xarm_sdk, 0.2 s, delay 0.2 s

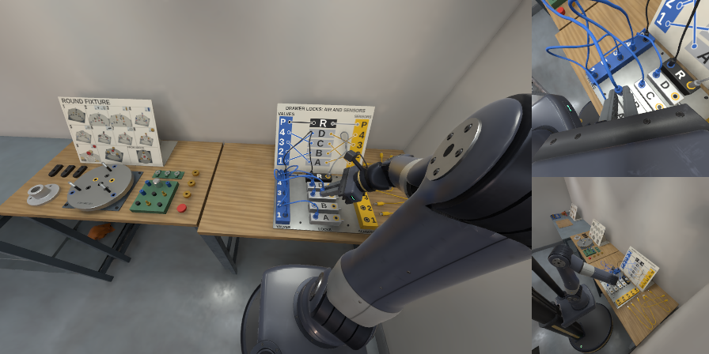R 380 -22 153, 23 59 -77, 94 -35 0, 12. Base. Camera 16 158 662, 63 4 -78, 6 -100 0
arm.set_servo_cartesian([379.6, -22.3, 152.6, 179.6, -39.3, 69.5])
arm.set_gripper_position(91)
base.move(0.0, 0.0, 0.0)

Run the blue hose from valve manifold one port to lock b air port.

arm.set_servo_cartesian([385.5, -18.3, 106.1, 179.9, -41.2, 70.0])
arm.set_gripper_position(0)
